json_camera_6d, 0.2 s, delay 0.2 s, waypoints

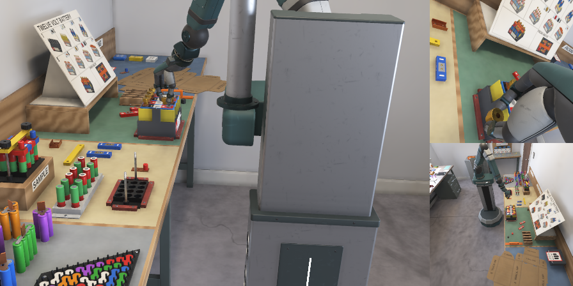R -154 -139 1516, -4 93 38, -71 -29 64, 8, tips 15 31 124, 16 63 125, 7 44 66. Base. Camera 1431, 4 -93 -37
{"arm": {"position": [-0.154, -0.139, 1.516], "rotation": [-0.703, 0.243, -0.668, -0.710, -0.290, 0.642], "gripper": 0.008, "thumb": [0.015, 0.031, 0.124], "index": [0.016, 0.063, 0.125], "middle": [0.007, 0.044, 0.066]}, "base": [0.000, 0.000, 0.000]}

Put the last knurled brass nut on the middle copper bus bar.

{"arm": {"position": [-0.155, -0.139, 1.516], "rotation": [-0.700, 0.241, -0.672, -0.713, -0.288, 0.639], "gripper": 0.000, "thumb": [0.015, 0.035, 0.123], "index": [0.015, 0.059, 0.124], "middle": [0.007, 0.045, 0.067]}, "base": [0.113, 0.000, 0.007]}
